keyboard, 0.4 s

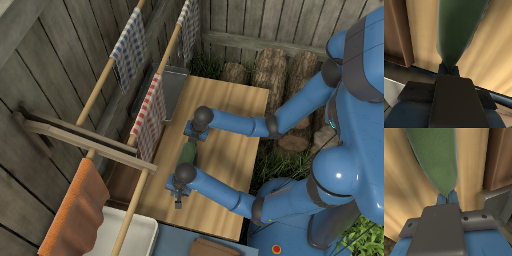R -66 1356 783, -25 97 7, -93 -26 27, 8. L -131 1356 546, -25 97 7, 93 25 -27, 7. Base. Camera 1423, -4 85 53, 100 5 0

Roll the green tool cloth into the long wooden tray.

R> a1 r1 x1 L> a1 r1 w1 i1 x2
